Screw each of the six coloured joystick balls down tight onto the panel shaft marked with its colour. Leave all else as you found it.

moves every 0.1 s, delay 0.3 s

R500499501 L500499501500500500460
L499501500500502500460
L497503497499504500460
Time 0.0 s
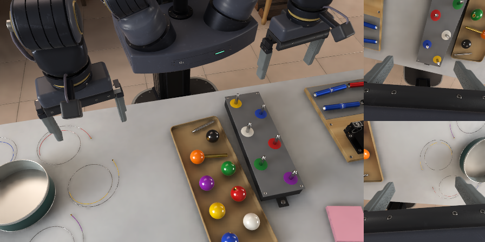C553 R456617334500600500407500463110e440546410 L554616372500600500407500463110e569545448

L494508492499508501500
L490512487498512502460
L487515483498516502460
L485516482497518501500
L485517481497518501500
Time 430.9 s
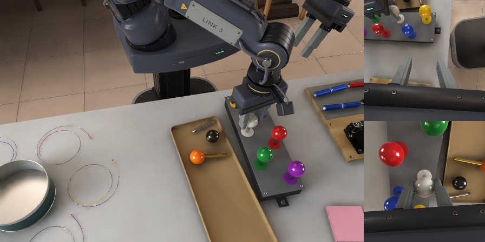C553 R540649360500600500409500460033e472563389 L570623396460588475481518596045e599547485

R500499501500559500500
R500499501500558500500
R500499501500557500500
R500499501500557500500e510495509
R500499501500557500500
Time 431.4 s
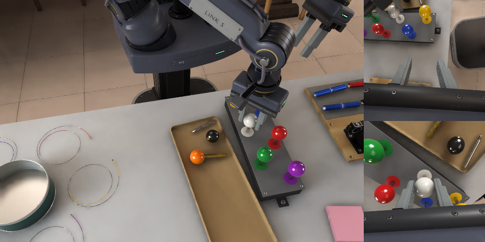C553 R540649360500600500426500567033e477558394 L570623396460588475481518596045e599547485

R500499501500558500500
R500499501500554500511
R500499501500536500500
hold
hold
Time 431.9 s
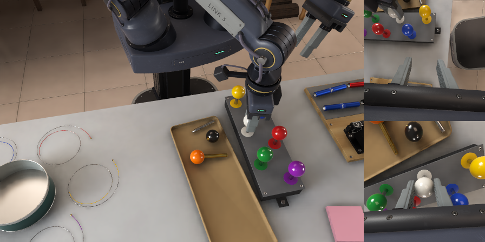C553 R540649360500600500518500598033e482555400 L570623396460588475481518596045e599547485

R498499500500496500500
R498499500500477500500
R499499501500456500500
R499500501500445500500
R499500501500443500500
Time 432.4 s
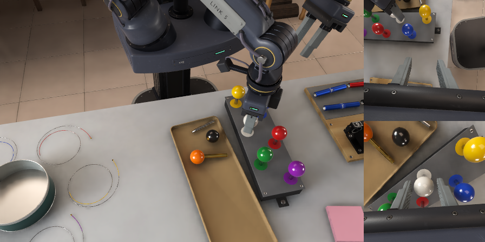C553 R540649360500600500534500594044e484554402 L570623396460588475481518596045e599547485

R499500500500442500500
R499499501500443500500
R499499501500444500500
R499499501500442500500e490510487
R499500500500443500500
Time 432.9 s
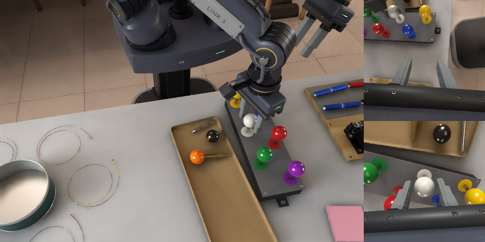C553 R540649360500600500441500581044e480556397 L570623396460588475481518596045e599547485

R499500500500444500500
R500499501500443500500
R500499501500443500500
R499499501500443500500e492511488
R499500501500443500500
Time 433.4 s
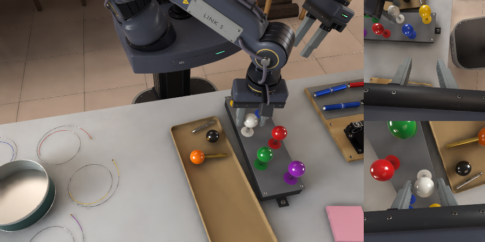C553 R540649360500600500400500491044e474560391 L570623396460588475481518596045e599547485

R499500501500442500500
R499500501500443500500
R500499501500442500500e494513489
R499500500500443500500
R499499500500443500500
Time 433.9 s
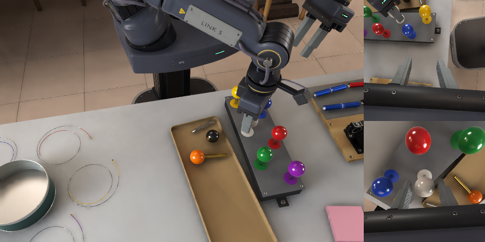C553 R540649360500600500447500415044e470565386 L570623396460588475481518596045e599547485

R500499501500443500500
R500499501500443500500e496513491
R499500501500443500500
R499500500500443500500
R500499501500444499500
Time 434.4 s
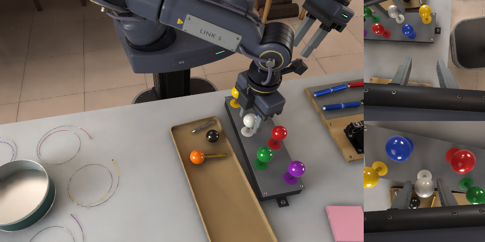C553 R540649360500600501555501416044e467571382 L570623396460588475481518596045e599547485

R500499501500443499500e496513492
R499500501500446500460
R499500500499463500460
R499499501499484500460
R499499501500496500460
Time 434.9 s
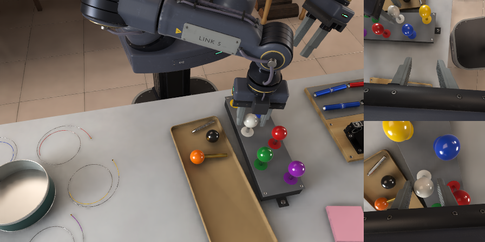C553 R540649360500600501600500492044e465577378 L570623396460588475481518596045e599547485

R500499501500499500490
R500499501500500500490
R500499501500501500490
hold
hold
hold
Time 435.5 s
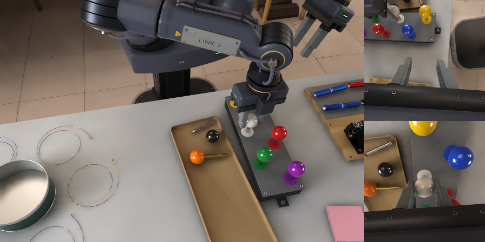C553 R540649360500600500596500527033e465578377 L570623396460588475481518596045e599547485

hold
R500499501500522500500
R500499501500544500500e502494504
R500499501500555500500
R500499501500556500500
R500499501500555500500
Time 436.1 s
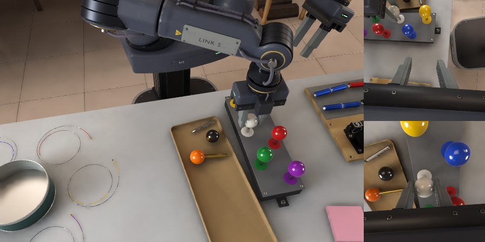C553 R540649360500600500599500516033e465578377 L570623396460588475481518596045e599547485

R500499501500555500500e504491506
R500499501499555500500
R500499501499556500500
R500499501500556500500
R500499501500555500500e504492506
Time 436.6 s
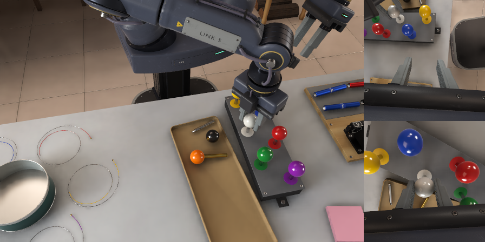C553 R540649360500600500560500420033e467572381 L570623396460588475481518596045e599547485

R500499501499554500500
R500499501499555500500
R500499501499556500500
R500499501499557500500
R500499501499556500500e507492508
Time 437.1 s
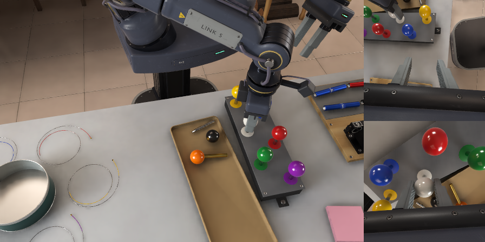C553 R540649360500600500467500406033e469567384 L570623396460588475481518596045e599547485

R500499501499556500500
R500499501500555500500
R500499501500556500500
R500499501500555500500
R500499501500555500500
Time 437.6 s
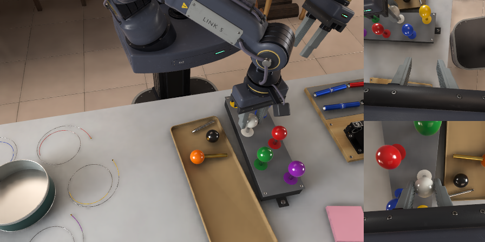C553 R540649360500600500402500478033e473562389 L570623396460588475481518596045e599547485

R500499501500554500500e508495509
R500499501500555500500
R500499501500556500500
R499499501500557500500
R499499501499557500500e509494510
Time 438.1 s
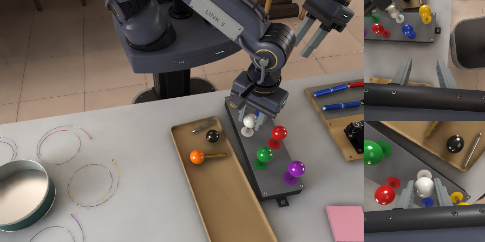C553 R540649360500600500427500569034e478558395 L570623396460588475481518596045e599547485

R498499500500553500500
R498499501500534500500
hold
R498499501500504501500
hold
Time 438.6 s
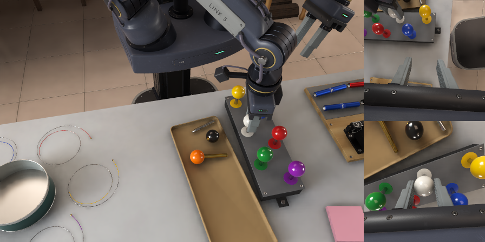C553 R540649360501600500506500600034e483555400 L570623396460588475481518596045e599547485

hold
R498499501500501500511
hold
hold
hold
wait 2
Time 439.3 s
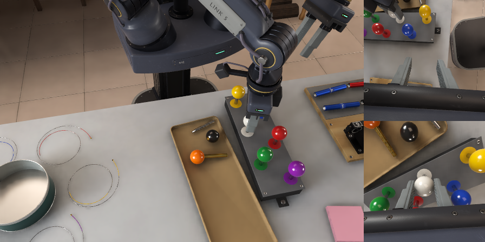C553 R540649360500600500518500598033e483554401 L570623396460588475481518596045e599547485

hold
hold
R499499501500478500500
R499500501500455500500
R499500500500445500500
R500499501500445500500
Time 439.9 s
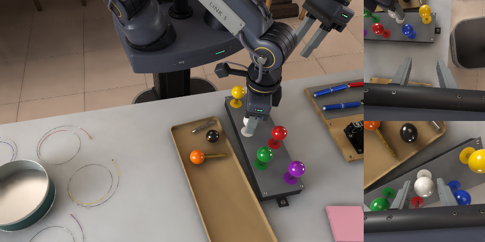C553 R540649360500600500516500599044e483554401 L570623396460588475481518596045e599547485

R500499501500445500500e489508487
R499499501500444500500
R498500500501445500500
R499500501500445500500
R500500501500446500500
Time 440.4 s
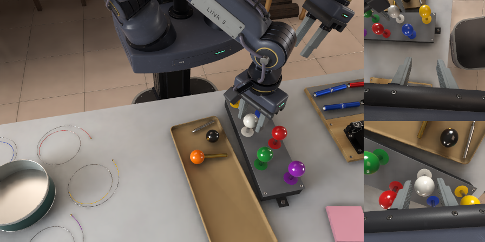C553 R540649360500600499427500568044e479557396 L570623396460588475481518596045e599547485

R500499501500448500460e492510489
R499499500500465500460
R499499500500484500460
hold
R500499501500500500465
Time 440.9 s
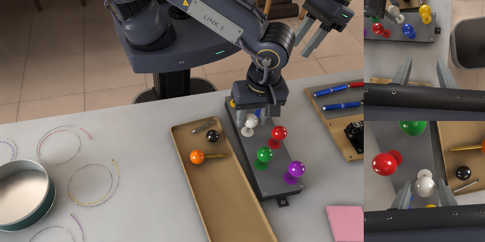C553 R540649360500600500402500481044e474561390 L570623396460588475481518596045e599547485

R500499501500500500500
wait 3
R500499501500519500500
R500499501500539500500
R499499501500550500500
R500499501500550500500
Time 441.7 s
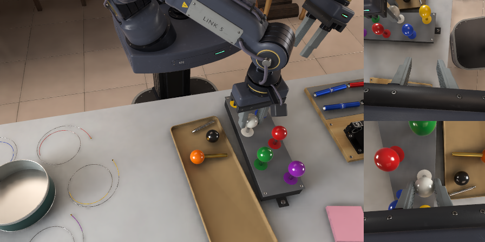C553 R540649360500600500403500475034e473562390 L570623396460588475481518596045e599547485

R500499501499551500500e507494507
R500499501499551500500
R499499501500551500500
R499499500500551500500
R499499500500551500500
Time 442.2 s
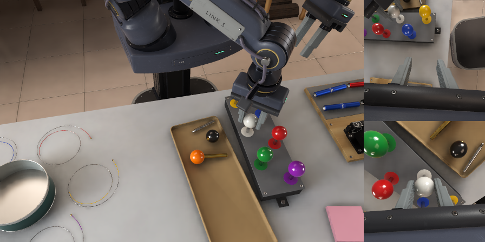C553 R540649360500600500417500556034e477559394 L570623396460588475481518596045e599547485

R499499500499551500500
R499499500499550500500
R499499501499548500500
R499499501500532499500e504499504
R498499501500513500500
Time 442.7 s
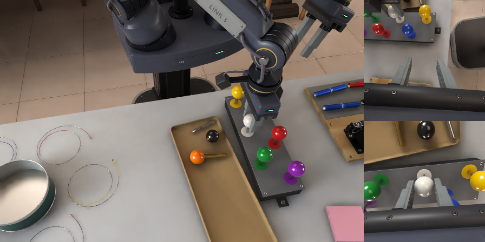C553 R540649360499600500490500600034e482555399 L570623396460588475481518596045e599547485

R498500501500504500500
hold
hold
R498500501500501500511
hold
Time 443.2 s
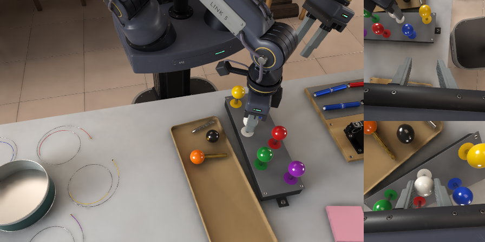C553 R540649360500600500526500596033e484554401 L570623396460588475481518596045e599547485

hold
hold
R499499501
hold
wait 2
R499499500500478500500
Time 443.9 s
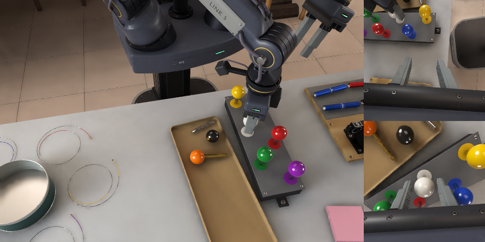C553 R540649360500600500527500596044e484554401 L570623396460588475481518596045e599547485

R499499500500455500500
R499500500500445500500
R499500501500445500500
R499500501500445500500e489508486
R499499501500445500500
R499499501500444500500
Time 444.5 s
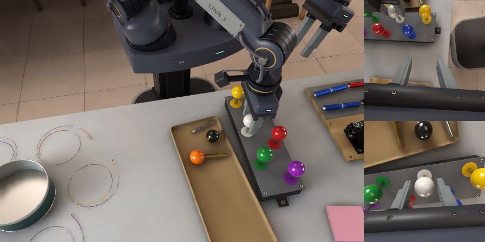C553 R540649360500600500478500598044e481555399 L570623396460588475481518596045e599547485

R500500501500445500500
R500500500500445500500
R499499500500446500500e492511488
R499499501500446500500
R499499501500444500500
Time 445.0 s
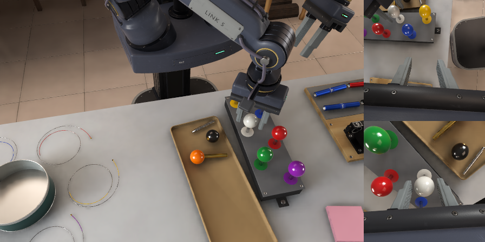C553 R540649360500600500410500543044e476559393 L570623396460588475481518596045e599547485

R499499501500445501500
R499500501500445500500
R499500501500444500500e493512488
R499499501500445500500
R500499500500445500500
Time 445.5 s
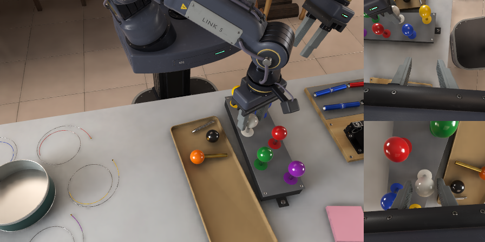C553 R540649360500600500420500440044e472563388 L570623396460588475481518596045e599547485

R500500500500446500500
R499500501500445500500
R499499501500445500500e495513491
R499499501500444500500
R500500501500445500500
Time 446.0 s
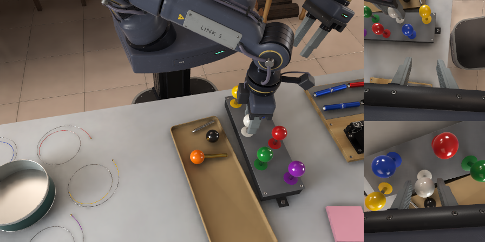C553 R540649360500600500497500400044e468569383 L570623396460588475481518596045e599547485

R500500501500444500500
R499499500500444500500e496513492
R499499500500444500500
R499500501500446500500
R500499501500446499500e497512493
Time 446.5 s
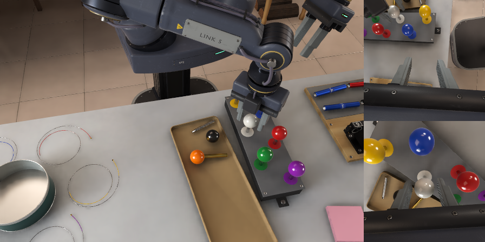C553 R540649360500600500587501451044e466574379 L570623396460588475481518596045e599547485

R499499501500444499500
R499500500500445500500
R499500501500449500460e499512495
R500499501500466500460
R499499501500484500460
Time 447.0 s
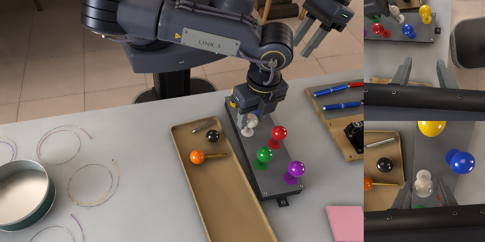C553 R540649360500600500588500548044e464580376 L570623396460588475481518596045e599547485

hold
hold
R500500501500500500465
hold
hold
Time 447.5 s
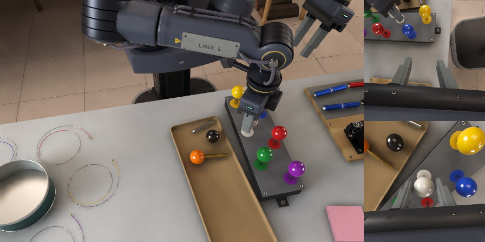C553 R540649360499600500553500585035e463583375 L570623396460588475481518596045e599547485

hold
R500500501500522499500
R500500501500544499500
R500500502500555500500e503491504
R500499502500556500500
R500499502500556500500
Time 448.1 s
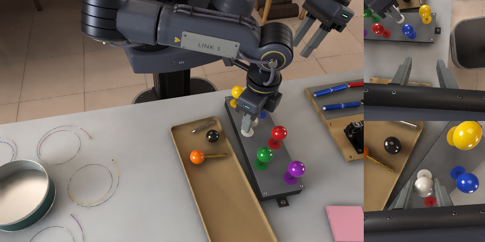C553 R540649360500600500568500573035e464583375 L570623396460588475481518596045e599547485

R500499502500557500500e503491505
R500499501500557500500
R500499501500558500500
R500499501500557499500
R500499501500557500500
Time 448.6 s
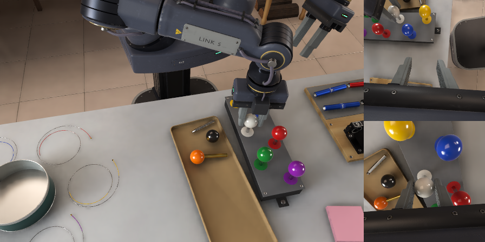C553 R540649360499600500599501484034e465577378 L570623396460588475481518596045e599547485

R499499501500556500500e505491507
R499499500500557500500
R498499500500558501500
R498499501500558500500e506490507
R498499501500557500500
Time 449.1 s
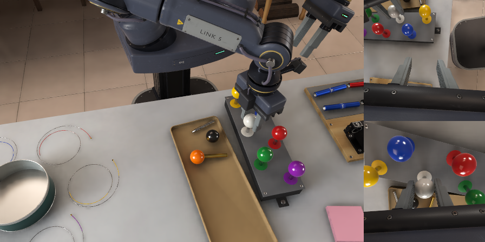C553 R540649360501600500541500409034e467571381 L570623396460588475481518596045e599547485

R498499501500557500500
R499499501501556500500
R499499501500557500500e507492508
R500499501500557500500
R499499502500557500500
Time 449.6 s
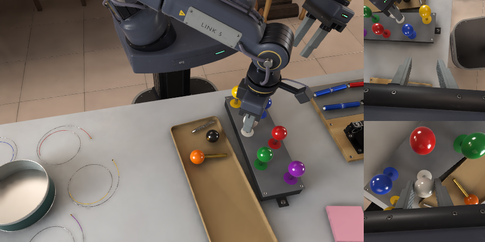C553 R540649360500600500446500416035e470566386 L570623396460588475481518596045e599547485

R499499501500557500500
R500499501500557500500e508493508
R500499500500556500500
R500499500499557500500
R500499501499556499500
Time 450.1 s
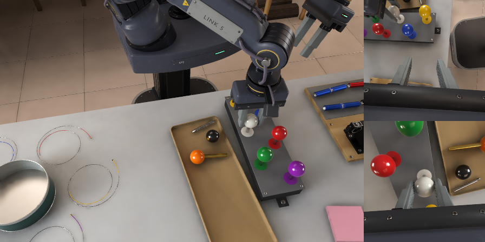C553 R540649360500600500400500491034e474561391 L570623396460588475481518596045e599547485

R500499501500556499500
R500499501500556499500e508495508
R499499500500557500500
R499499500500557500500
R499499501500554500500
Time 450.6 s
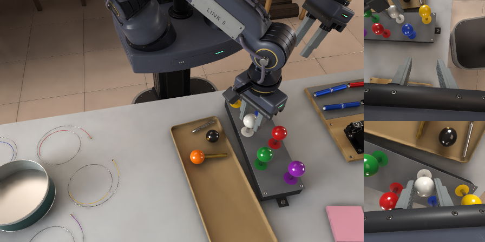C553 R540649360500600500437500578034e479557396 L570623396460588475481518596045e599547485

R499499501499534500500
hold
hold
hold
R498499501500502500511
